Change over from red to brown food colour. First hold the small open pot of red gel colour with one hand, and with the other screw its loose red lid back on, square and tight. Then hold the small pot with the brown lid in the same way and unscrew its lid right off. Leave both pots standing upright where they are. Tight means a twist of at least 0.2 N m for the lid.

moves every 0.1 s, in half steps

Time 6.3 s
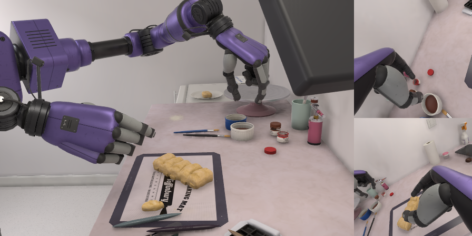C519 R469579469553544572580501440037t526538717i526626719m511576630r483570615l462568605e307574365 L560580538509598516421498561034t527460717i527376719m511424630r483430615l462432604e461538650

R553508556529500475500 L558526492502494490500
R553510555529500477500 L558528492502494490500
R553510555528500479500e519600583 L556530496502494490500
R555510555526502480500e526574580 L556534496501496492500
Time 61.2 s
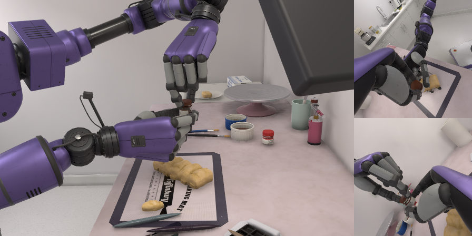C519 R501580501555500583583499445016t525553717i526613718m512578610r483575598l461573589e326600406 L502569503500600504548497587018t525450717i527390720m511421609r482426598l462427589e468505631

L495494505494434499500
L495496505494438499500
L495496505496440499500
L495494505496442497500
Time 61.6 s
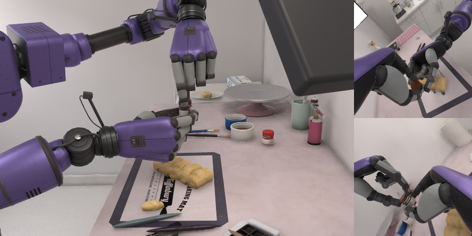C519 R501580501555500583583499445016t525553717i526612718m512578610r483575598l461573589e326600406 L502568503499600502500498600018t525450717i527390720m511421609r482426599l462427589e463520645

L493494503498444498500
L493496505500444498500
L493496505500442498500
L493496503501440496500
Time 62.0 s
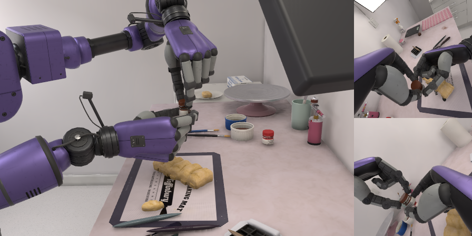C519 R501580501555500583583499445016t525553717i526612718m512578610r483575598l461573589e326600406 L502568502499600500454500589018t525450717i527390720m511421609r482426599l462427589e462529649

L493496505503440496500e504422476
L493494503504440499500
L494496501504440499500
L495496503504440499500
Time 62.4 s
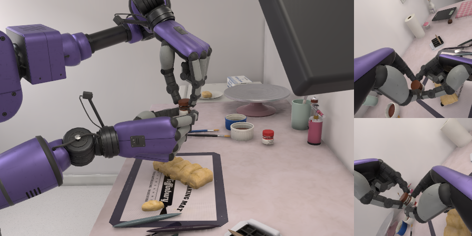C519 R501580501555500583583499445016t526553717i526612718m512578610r483575598l461573589e326600406 L502568502499600500418499557018t525449717i527389720m511421609r482426599l462427589e462518647

L495496503504438499500t504485497r500499499
L495494503504436499500
L495496503504434499500
L496496501504432499500
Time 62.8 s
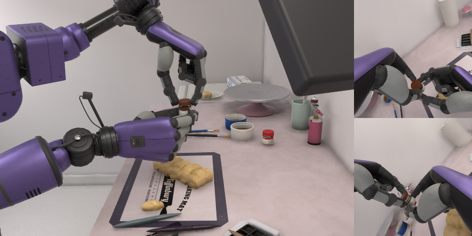C519 R501580501555500583583500445016t526553717i526612718m512578610r483575598l461573589e326600406 L502568503499600499400500508018t527449717i527389720m511421609r482425598l462427589e460491635

L496496501506430499500e498366355
L496496501506426499500
L496496499506422501500
L496494499504426501500
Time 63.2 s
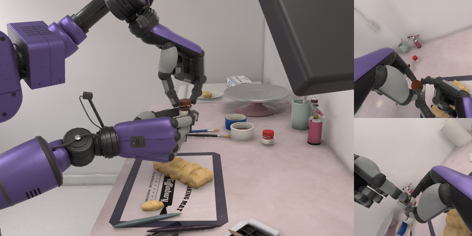C519 R501580501555500583583500445016t526553717i526612718m512578610r483575598l461573589e326600406 L502568503501600499413500451018t528449718i527389720m511421609r482425598l462427589e458468611

L496496499504438501500
L498494502504458503500
L498492502504482503500
L498488502
